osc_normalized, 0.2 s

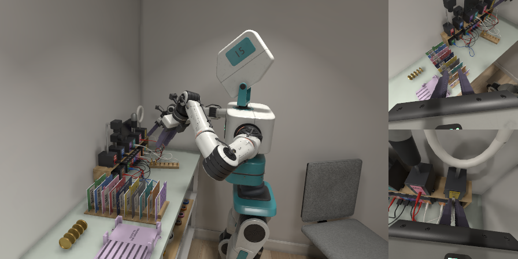R 675 -529 155, 63 -2 -78, -4 -100 -1, 10. L 407 213 370, 47 -33 -82, -57 -82 0, 30. Base. Camera 161 1278 767, 10 -95 -29, -99 -12 5

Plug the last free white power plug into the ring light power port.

[0.038, 0.004, 0.014, 0.001, -0.033, 0.005, 1.00, 0.000, 0.000, 0.000, 0.000, 0.000, 0.000, 0.53, 0.000, 0.000, 0.000]
